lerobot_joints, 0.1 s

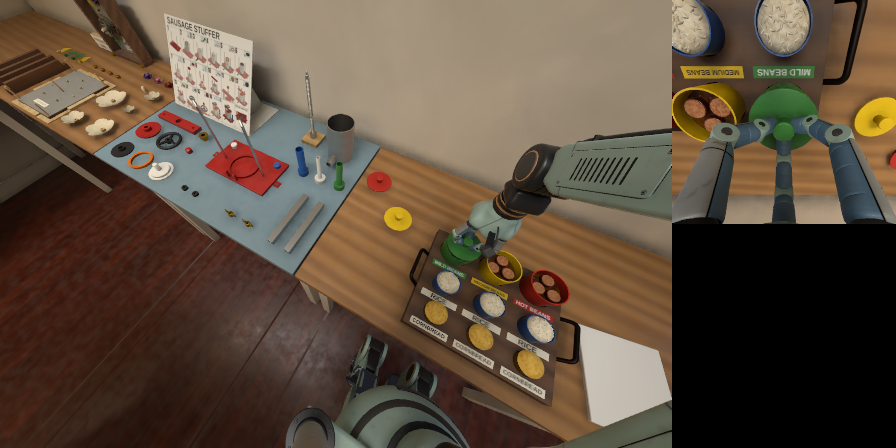R joints -10 12 112 -2 47 -48, 404 69 95, -1 0 -100, 51 86 -1, 13, tips 0 -17 146, 13 8 146, -9 5 143. Torso joints 203. Base. Camera 34 242 613, 42 24 -88, 50 -87 0
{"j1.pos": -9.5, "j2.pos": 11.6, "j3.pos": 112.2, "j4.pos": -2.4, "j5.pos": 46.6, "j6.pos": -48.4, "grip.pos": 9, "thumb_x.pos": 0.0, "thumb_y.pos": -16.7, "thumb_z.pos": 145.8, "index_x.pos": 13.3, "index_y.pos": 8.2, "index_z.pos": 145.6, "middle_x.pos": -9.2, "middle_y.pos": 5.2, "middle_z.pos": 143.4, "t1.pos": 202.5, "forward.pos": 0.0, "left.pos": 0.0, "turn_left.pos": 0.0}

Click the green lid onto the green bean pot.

{"j1.pos": -9.5, "j2.pos": 12.5, "j3.pos": 112.7, "j4.pos": -2.5, "j5.pos": 45.3, "j6.pos": -48.3, "grip.pos": 0, "thumb_x.pos": 0.0, "thumb_y.pos": -5.3, "thumb_z.pos": 140.4, "index_x.pos": 2.9, "index_y.pos": -5.3, "index_z.pos": 137.6, "middle_x.pos": -0.8, "middle_y.pos": 0.3, "middle_z.pos": 138.1, "t1.pos": 202.6, "forward.pos": -0.1, "left.pos": -0.1, "turn_left.pos": 0.0}
